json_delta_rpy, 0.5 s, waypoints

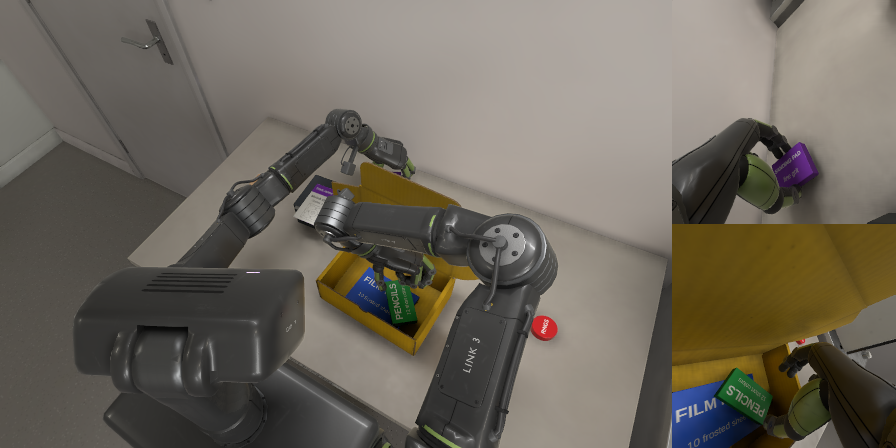R 396 -24 107, -18 -17 -97, 61 -79 2, 61, tips 15 9 124, 24 85 126, 6 84 125, -10 40 65, -22 40 58. L 685 150 40, 16 5 -99, -40 91 -2, 43, tips 15 -17 124, 24 -74 125, 7 -74 125, -10 -41 58, -21 -40 52. Base. Camera 9 -192 874, 47 38 -80, 53 -84 -9

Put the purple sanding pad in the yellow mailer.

{"right": {"position": {"x": -10.2, "y": -5.4, "z": 27.5}, "rotation": {"roll": -0.1, "pitch": 0.2, "yaw": 0.0}, "thumb": {"thumb_x": 0.0, "thumb_y": -0.2, "thumb_z": 0.0}, "index": {"index_x": 0.0, "index_y": 0.7, "index_z": 0.0}, "middle": {"middle_x": 0.0, "middle_y": 0.8, "middle_z": 0.0}, "ring": {"ring_x": 0.0, "ring_y": 0.2, "ring_z": 1.1}, "little": {"little_x": 0.6, "little_y": -1.0, "little_z": 1.7}}, "left": {"position": {"x": -1.2, "y": -0.8, "z": 20.9}, "rotation": {"roll": 0.0, "pitch": 0.1, "yaw": 0.0}, "grip": 0.30, "thumb": {"thumb_x": 1.4, "thumb_y": -13.8, "thumb_z": -2.0}, "index": {"index_x": -0.9, "index_y": 6.1, "index_z": -0.9}, "middle": {"middle_x": -0.4, "middle_y": 5.1, "middle_z": -1.0}, "ring": {"ring_x": -0.9, "ring_y": -1.5, "ring_z": -1.5}, "little": {"little_x": -0.2, "little_y": -1.3, "little_z": -1.2}}}
